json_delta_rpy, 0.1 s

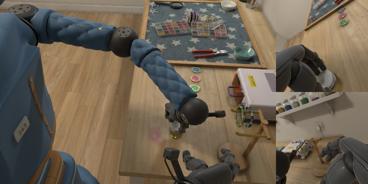R 644 -98 219, -3 82 -57, 100 4 0, 72, tips 17 3 123, 28 91 125, 6 91 125, -13 40 67. L 600 112 62, 0 0 -100, 33 -94 0, 37, tips 16 -19 123, 26 -73 125, 6 -73 124, -13 -42 58. Camera 511 -411 742, -7 70 -71, 100 9 -1

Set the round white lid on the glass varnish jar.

{"right": {"grip": 0.74}, "left": {"position": {"x": -0.3, "y": 0.0, "z": -1.6}, "grip": 0.24}}
